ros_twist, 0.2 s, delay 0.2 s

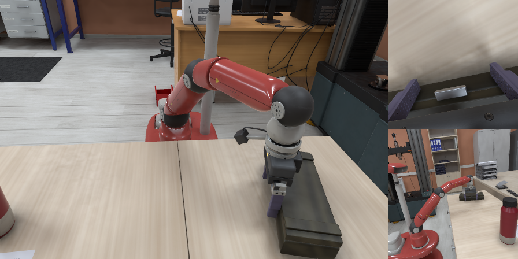R 634 190 26, 0 0 -100, -97 25 0, 110. Camera 1061 -51 480, -83 11 -54, 11 99 4

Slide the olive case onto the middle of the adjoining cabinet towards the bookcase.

twist: {linear: {x: -0.020, y: -0.079, z: 0.189}, angular: {x: 0.01, y: -0.12, z: 0.00}}
gripper: {position: 0.110}
